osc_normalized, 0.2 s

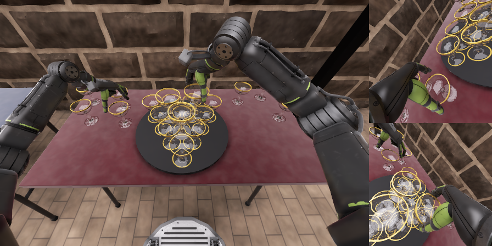R 528 -42 240, 0 0 -100, 90 43 -1, 81, tips 14 -2 125, 24 95 126, 6 94 126, -10 43 56, -22 42 51. L 607 311 119, 1 0 -100, -83 56 -1, 96, tips 15 12 123, 24 -101 126, 6 -106 126, -10 -40 66, -22 -39 59. Base. Head 0 48. Camera 102 1 546, 67 0 -75, 0 -100 0

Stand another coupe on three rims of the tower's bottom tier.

[-0.013, 0.024, -0.055, -0.014, -0.014, 0.000, -0.40, 0.000, 0.000, 0.000, 0.000, 0.000, 0.000, 0.000, 0.000, 0.000, 0.000, 0.000, 0.000, 0.000, 0.000, 0.000, -0.004, -0.002, -0.082, 0.000, 0.000, 0.000, -1.00, 0.000, 0.000, 0.000, 0.000, 0.000, 0.000, 0.000, 0.000, 0.000, 0.000, 0.000, 0.000, 0.000, 0.000, 0.000, 0.000, 0.000, 0.000, 0.000, 0.000]
